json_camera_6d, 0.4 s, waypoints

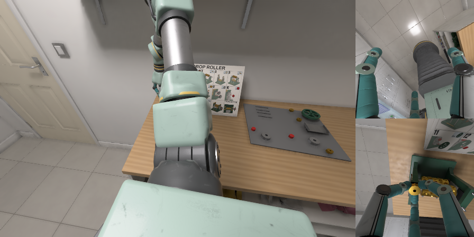R -81 -118 747, -1 74 67, 84 36 -39, 19, tips 0 -17 146, 15 8 146, -16 9 146. L -424 123 82, 0 74 67, 18 -66 73, 142, tips 0 82 147, 71 -41 147, -71 -41 147. Base. Head -80 42. Camera 580, 0 -74 -67
{"right": {"position": [-0.081, -0.118, 0.747], "rotation": [0.536, -0.564, 0.628, 0.844, 0.363, -0.394], "gripper": 0.019, "thumb": [0.000, -0.017, 0.146], "index": [0.015, 0.008, 0.146], "middle": [-0.016, 0.009, 0.146]}, "left": {"position": [-0.424, 0.123, 0.082], "rotation": [-0.984, -0.119, 0.130, 0.176, -0.660, 0.731], "gripper": 0.142, "thumb": [0.000, 0.082, 0.147], "index": [0.071, -0.041, 0.147], "middle": [-0.071, -0.041, 0.147]}, "base": [0.000, 0.000, 0.000], "head": [-1.394, 0.734]}

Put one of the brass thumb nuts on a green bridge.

{"right": {"position": [-0.082, -0.116, 0.747], "rotation": [0.998, 0.047, -0.048, -0.067, 0.671, -0.739], "gripper": 0.004, "thumb": [-0.001, -0.005, 0.140], "index": [0.004, 0.004, 0.141], "middle": [-0.002, -0.004, 0.137]}, "left": {"position": [-0.424, 0.124, 0.082], "rotation": [-0.984, -0.118, 0.130, 0.176, -0.660, 0.730], "gripper": 0.142, "thumb": [0.000, 0.082, 0.147], "index": [0.071, -0.041, 0.147], "middle": [-0.071, -0.041, 0.147]}, "base": [0.000, 0.000, 0.000], "head": [-1.392, 0.734]}
